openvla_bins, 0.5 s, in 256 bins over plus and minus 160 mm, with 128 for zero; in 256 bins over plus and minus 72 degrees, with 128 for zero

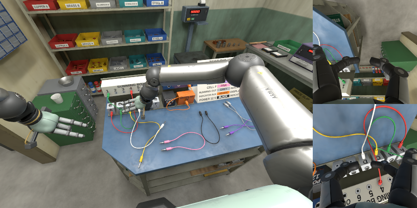R -96 31 730, -29 38 88, -96 -7 -28, 24, tips 0 -22 129, 23 98 133, 0 20 130, -23 103 129. L -414 123 541, 0 52 85, -100 2 -1, 21, tips 0 20 129, 23 -101 131, 0 -19 131, -23 -102 129. Base. Camera 1515, 0 -69 -72

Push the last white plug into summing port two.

195 158 110 122 167 154 49 128 128 128 128 126 130 128 128 128 128 128 128 128 128 128 128 128 128 44 128 128 128 128 128 128 128 128 128 128 128 128 128 128 128
